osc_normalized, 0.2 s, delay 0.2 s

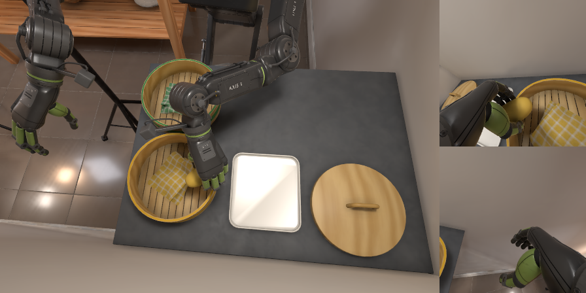R 691 -243 240, 23 -8 -97, 90 -35 25, 70, tips 15 4 124, 21 89 125, 4 89 125, -12 90 121, -27 91 109. L 688 90 128, 13 -15 -98, -74 -67 0, 44, tips 15 -16 124, 21 -75 125, 4 -75 125, -13 -75 122, -28 -72 109. Base. Camera 803 195 742, -31 -11 -94, -22 98 -4

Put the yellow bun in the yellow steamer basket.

[0.000, -0.002, 0.000, 0.000, 0.000, 0.000, -0.45, 0.000, 0.000, 0.000, 0.000, 0.000, 0.000, 0.000, 0.000, 0.000, 0.000, 0.000, 0.000, 0.000, 0.000, 0.000, 0.018, -0.220, -0.012, -0.001, 0.003, -0.203, 0.39, 0.000, 0.000, 0.000, 0.000, 0.000, 0.000, 0.000, 0.000, 0.000, 0.000, 0.000, 0.000, 0.000, 0.000, 0.000, 0.000, 0.000, 0.000]
